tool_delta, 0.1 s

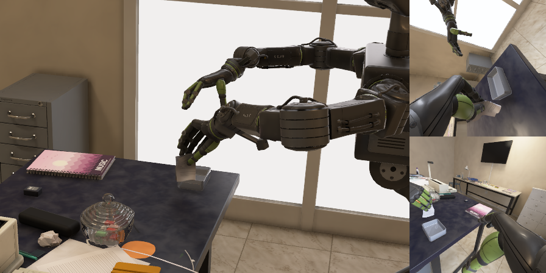R 30 619 1904, -12 83 -54, -94 -26 -20, 96, tips 15 -12 123, 21 106 124, 4 106 125, -13 107 122, -28 104 102. L -7 659 1616, -57 82 8, 4 12 -99, 0, tips 15 -36 125, 20 -50 125, 5 -49 126, -13 -47 122, -28 -49 109. Camera 756, 1 35 94, 100 -4 0

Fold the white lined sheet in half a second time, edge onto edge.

R501500499500500500500 L507479497499505512500t502479492i500513495m500507497r500500499l500500500
